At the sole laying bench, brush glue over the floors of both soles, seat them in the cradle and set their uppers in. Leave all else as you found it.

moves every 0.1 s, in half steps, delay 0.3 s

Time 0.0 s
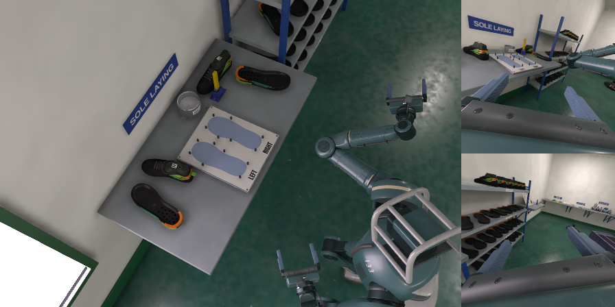C565 R651852488520507598590460485110e577888438 L538888339482507598598498518110e575938240

hold
R500496500 L500496500
R500486500e500486500 L500486500e500486500
R500474500e500474500 L500474500e502472499
R502462499e500460500 L500460500e502460499
R500452500e501454502 L500452500e496456501
R500444500e503448505 L500444500e489452505
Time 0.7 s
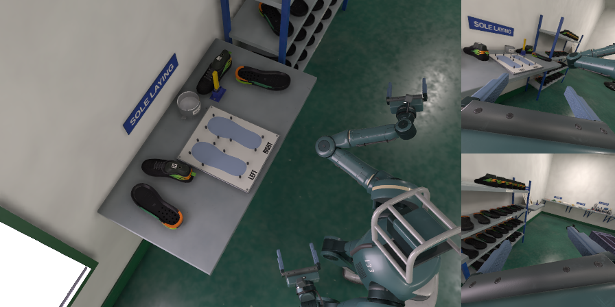C565 R651848488520507598590460485110e577886439 L538884339482507598598499518110e575935240

R500450500e502452503 L500450500e494456502
R500456500e500456500 L500456500e498458501
R500458500e500458500 L500460500e502458499
R500458500e500458500 L500458500e500458500
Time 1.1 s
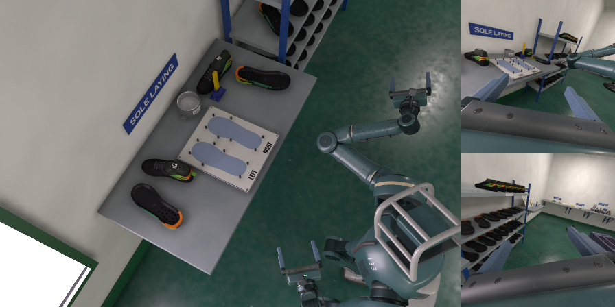C565 R651838488520507598590460485110e578876439 L538875339482507598598499518110e573926241

R500460500e499460498 L500460500e502458499
R498460501e499460498 L500460500e503458501
R500458500e499458498 L500458500e502458499
R500458500e499458498 L500458500e502458499
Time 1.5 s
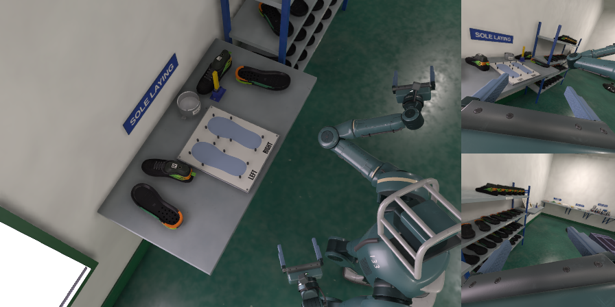C565 R651829488520507598590460485110e578867439 L538866339482507598598499518110e573917241

R500458500e500456500 L500458500e500458500
R500458500e500458500 L500458500e500458500
R500458500e500458500 L500458500e500458500
R500464500e498462497 L500464500e508460497
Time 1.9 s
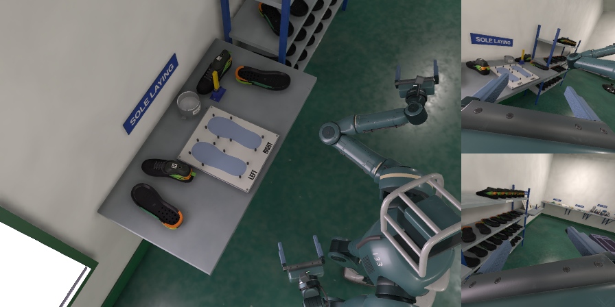C565 R651819488520507598590460485110e577858439 L538856339482507598598499518110e574908241

R500476500e496472493 L500476500e514466495
hold
hold
hold
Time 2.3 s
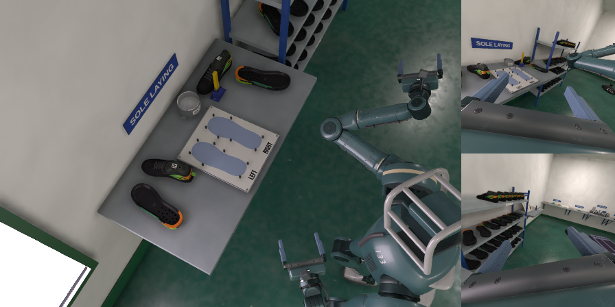C565 R651813488519507598590460485110e577850439 L538849339482507598598499518110e575900240

hold
hold
hold
B504498497
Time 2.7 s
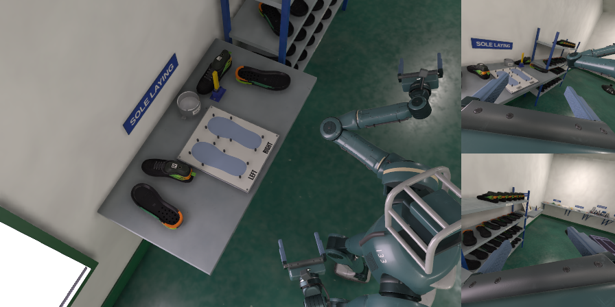C565 R651813488520507598590460485110e577850438 L538850339482507598598499518110e575899240

B512495491
B522492484
B530488478
B538484472
B545481467
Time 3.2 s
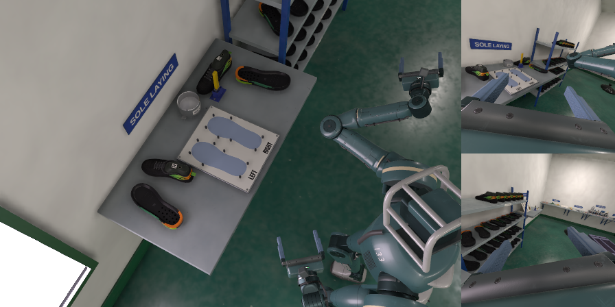C565 R651813490522507597590460483110e576850442 L535849343484507599599499516110e569899244

B551479462
B556476458
B561474454
B564472452
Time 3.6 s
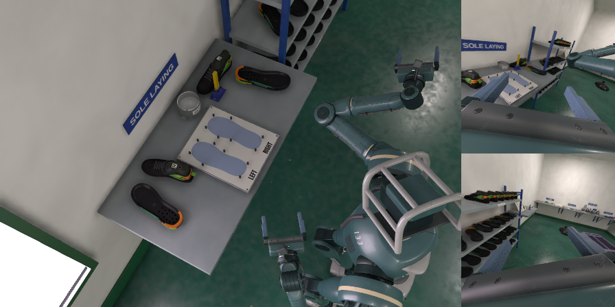C565 R650813501532507594588460473110e571850458 L519849367495507600600499505110e547899262

B566472451
B566472451
B566472450
B564472452
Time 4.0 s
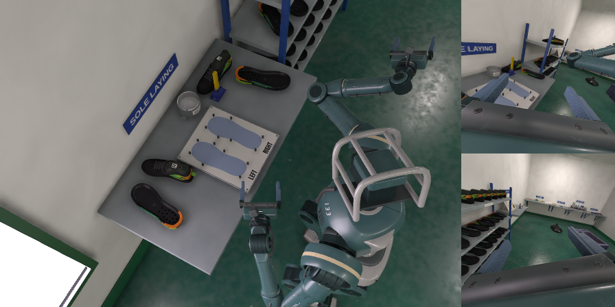C565 R651813514545507589583460461110e567850482 L503849400509507599600499491110e516899291

B560474454
B556476458
B552478461
B545481467
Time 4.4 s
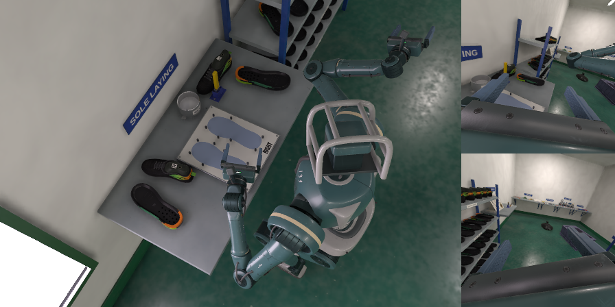C565 R654813525556507583578460452110e567850507 L493850430521508597598498479110e489899325

B538484471
B530488477
B522491484
B513495491
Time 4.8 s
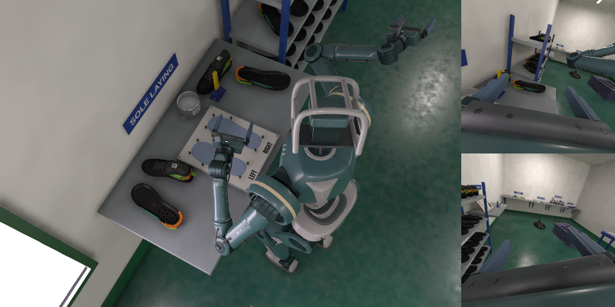C565 R658813535564507576572460443110e569850525 L487850459532507594595498468110e473899352

hold
hold
hold
hold
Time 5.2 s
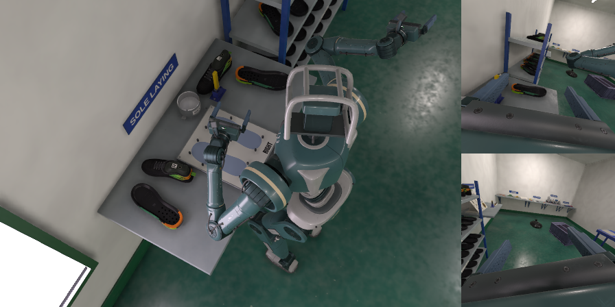C565 R659813537566507575570460441110e570850531 L486850465534507594594498466110e468899361

hold
R497496499495510489460 L507516514497500502460
R495490496490520478460 L516534528492500503460
R488480493485532464460 L524556546489500502460
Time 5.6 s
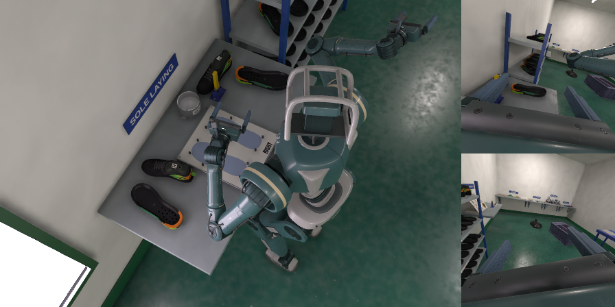C565 R659813537566507575570460441110e570850531 L486849464534507594594499466110e469899361

R483470490481540455460 L529570557486498505460
R474460484481544450464e476598446 L535578563486498507460
R465452480480546446500e485588445 L537580565486500507460
R453442477482546445500e486572447 L535580563485500506460
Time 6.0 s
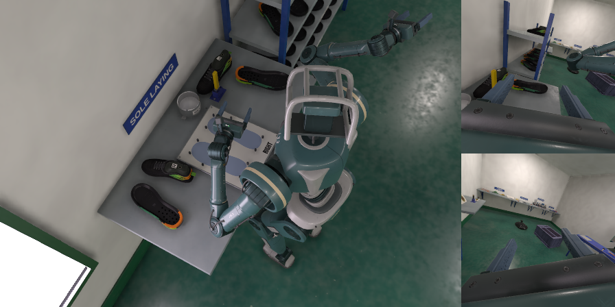C565 R656808535583494556540436434074e564864524 L492862475533516593594499467077e472902366

R439436474483544446500e487556453 L534578561483500507460
R425430471485544445500e490548456 L535578563483498507460
R416430472486544444500e499542462 L535580563485498506461
R406430475487542446500e513540469 L534578561485500506500
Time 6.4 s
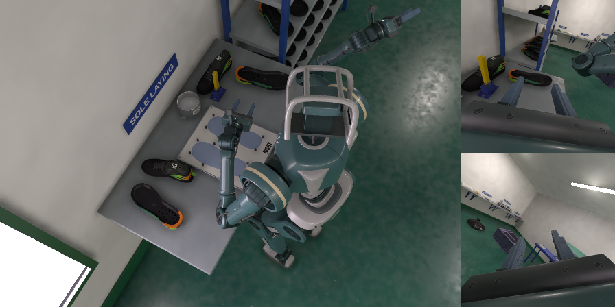C565 R648798531589470533497422437052e561880514 L499876487532526591594499467045e478905375

R398434477490540446500e536540475 L534578561485500506500
R395440477492538450500e559538484 L532570558486498505500
R392446479494536451500e575532493 L528564551486498505500
R387454480496534452500e579522499 L521548539491500504500
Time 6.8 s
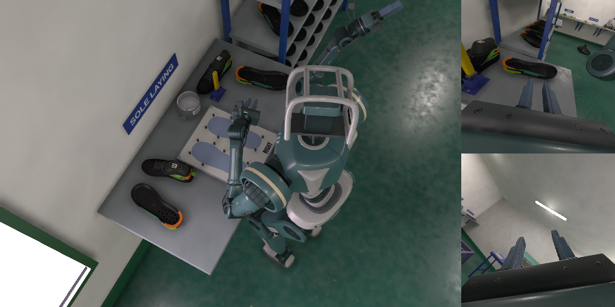C565 R628784525578438511450428452052e563888507 L506893500531538587594500467009e485907385

R385460484497534453500e575514504 L515534526492500503500
R385466484499532455500 L506516513
R383472485500530457500
R380478487501530456500 L500500500
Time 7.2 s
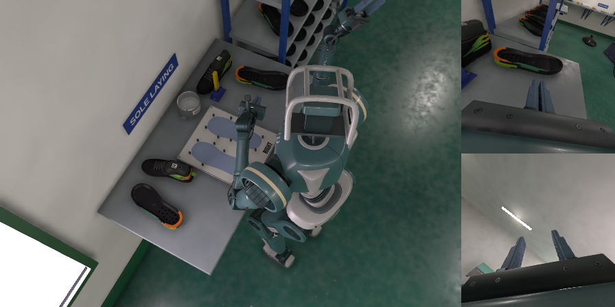C565 R605774522553415498419449472052e577893506 L511904508529545584595500467003e489907393

R381484489502530457500e552486516
R381492491502528457500e544482516
R379498493504526459500e541480518
R377506494505526458500e541476518
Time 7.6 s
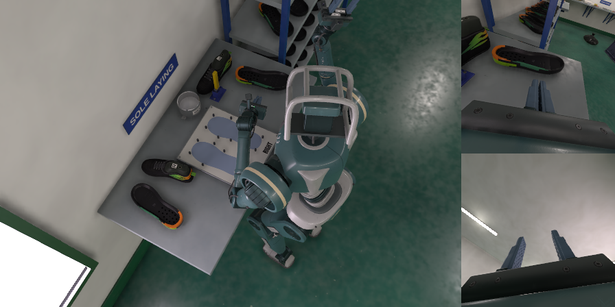C565 R580769519523403490403478491052e590892508 L511904509529546584595500468003e489907393

R378512495507526457500e535474520
R380520497507524457500
R382526498505524458500
R385532498508524458500e537460526
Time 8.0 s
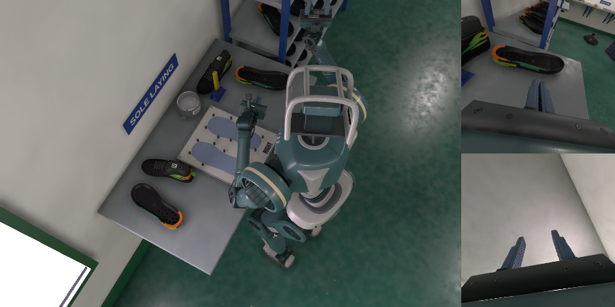C565 R554770518491401486401508509052e597887512 L511904509529546584595500468003e490906393

R386538500510522457500e539452529
R390546502510520457500e532450529
R390552502510520457500
R393558502511520456500
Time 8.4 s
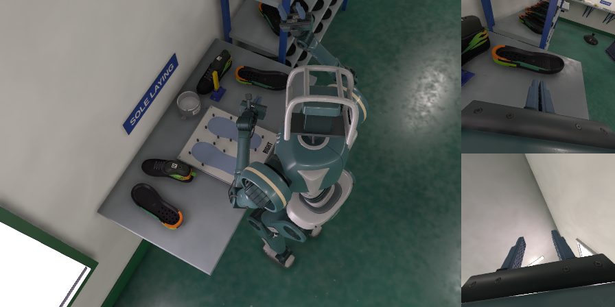C565 R529776518459410485410536526052e603880517 L511904509529546584595500468003e489906393

R397564502511520456500
R406572503511520456500
R409576504512518453500
R412582506514518452500
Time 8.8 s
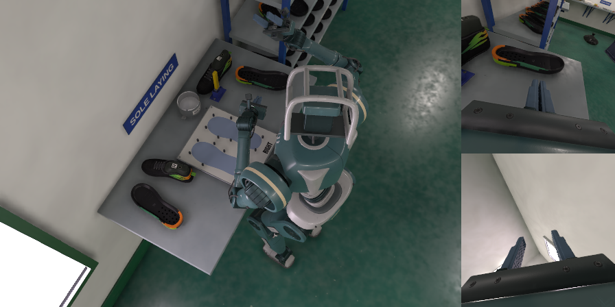C565 R507788518432428487430558541052e605872522 L511904509529546584595500468003e489906393

R420588506515516454500
R424594506515516454500
R430598507515516451500e483466518
R438604505517514450500e480466516
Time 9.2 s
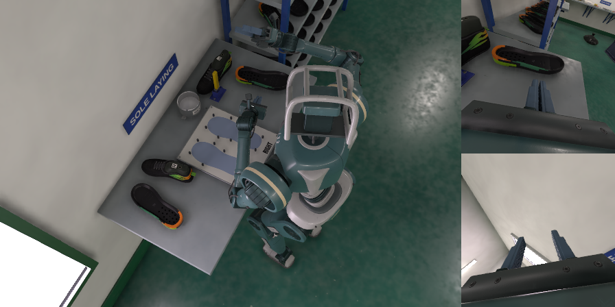C565 R488806519411455492458573555052e604864526 L511904509529546584595500468003e490906393

R446610505516514448500e477466516
R454612507517514447500
R461616507519512446500
R472618509519512446500
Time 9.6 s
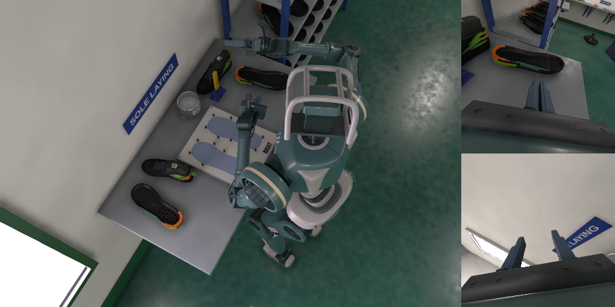C565 R474827520401489499491574566052e600857530 L511904509529546584595500468003e490906393

R481620508520512443500e460486508
R491624508521512438500e452482508
R503624508522510437500e451482506
R516622509521510435500
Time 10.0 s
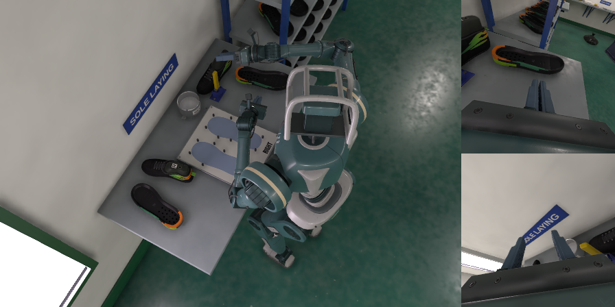C565 R468852522404528509525561575052e592854532 L511904509529546584595500468003e490906393

R526614506521510435500
R532602505522510437500e444484499
R535584505521508445500e448478499
R531558506515506458500e459486496
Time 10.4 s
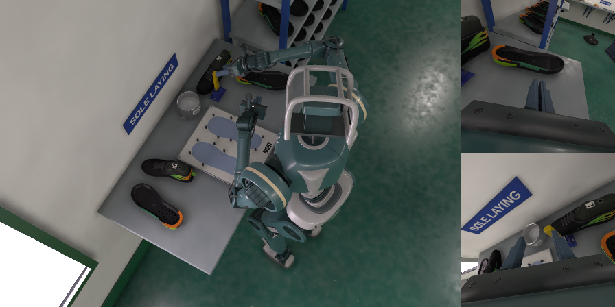C565 R470877524427565523552530580052e581851532 L511904509529546584595500468003e489906393

R522540504509504470500
R513520501506502484500
hold
R500500500500500500500
